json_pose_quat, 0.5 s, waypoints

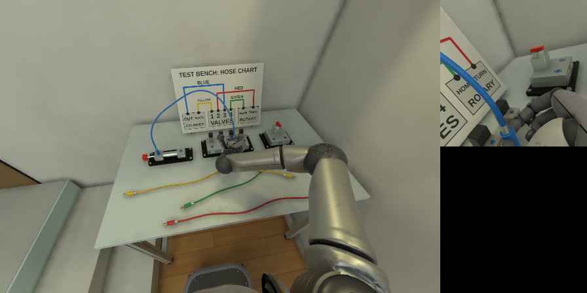R 622 -152 69, 92 14 -36, 12 -99 -6, 3, tips 13 27 90, 15 47 93, 6 38 53, -9 36 47. Base. Camera 129 -14 579, 66 -10 -74, -15 -99 0
{"arm": {"position": [0.622, -0.152, 0.069], "rotation": [0.060, -0.823, -0.034, -0.563], "gripper": 0.003, "thumb": [0.013, 0.027, 0.090], "index": [0.015, 0.047, 0.093], "middle": [0.006, 0.038, 0.053], "ring": [-0.009, 0.036, 0.047]}, "base": [0.000, 0.000, 0.000]}

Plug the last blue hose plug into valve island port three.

{"arm": {"position": [0.622, -0.153, 0.070], "rotation": [0.058, -0.824, -0.037, -0.563], "gripper": 0.000, "thumb": [0.017, 0.038, 0.085], "index": [0.018, 0.035, 0.085], "middle": [0.006, 0.038, 0.054], "ring": [-0.009, 0.036, 0.048]}}
